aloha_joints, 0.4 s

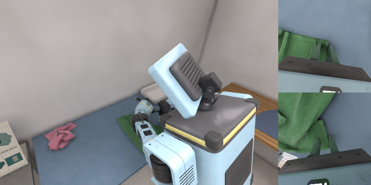R joints 89 37 -94 110 71 -79 29, 399 -139 14, -6 4 -100, 71 -70 -7, 27. L joints 90 -15 -94 37 47 -59 60, 640 -93 17, 52 -1 -85, -10 -99 -5, 26. Torso joints 455. Base. Camera -112 508 911, 64 -51 -57, -61 -79 2
[1.567, -0.268, -1.636, 0.650, 0.815, -1.031, 1.056, 0.23, 1.551, 0.654, -1.643, 1.924, 1.245, -1.374, 0.511, 0.25, 0.455, 0.000, 0.000, 0.000]

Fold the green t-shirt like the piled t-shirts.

[1.567, -0.239, -1.637, 0.687, 0.809, -1.035, 1.065, 0.10, 1.545, 0.646, -1.645, 1.937, 1.235, -1.377, 0.532, 0.11, 0.455, 0.000, 0.000, 0.000]
